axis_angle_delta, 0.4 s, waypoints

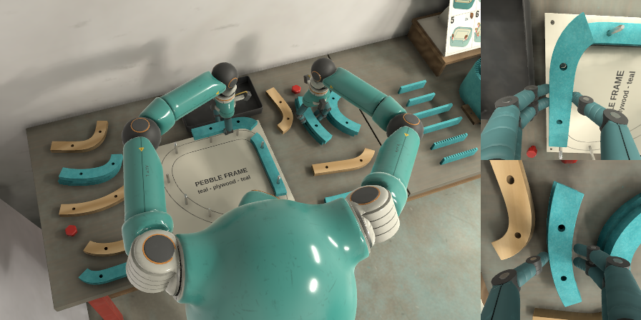R 535 -329 37, 0 -1 -100, 14 -99 1, 37, tips 0 -27 146, 12 27 147, -12 27 147. L 530 -29 94, 0 0 -100, -100 -8 0, 29, tips 0 23 145, 12 -23 146, -12 -23 146. Base. Camera -304 185 1325, 49 -16 -86, -25 -97 4

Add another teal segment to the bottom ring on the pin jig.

right position: 0.0 0.0 0.0; gripper: 1.7; thumb: 0.0 0.6 0.0; index: 0.0 -0.5 0.0; middle: 0.0 -0.5 0.0
left position: 0.0 0.0 -2.6; gripper: 1.4; thumb: 0.0 -1.3 -0.4; index: 0.0 0.9 -0.2; middle: 0.0 0.9 -0.2
